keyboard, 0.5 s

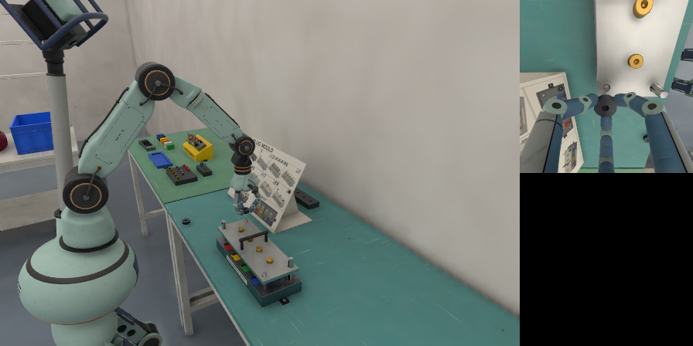R -70 632 1145, 0 100 0, -100 0 2, 27, tips 0 -22 146, 18 10 146, -19 11 146. Base. Camera 765, -1 39 92, 100 2 0

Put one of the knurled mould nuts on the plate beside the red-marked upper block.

> d3 f5 s8 x15
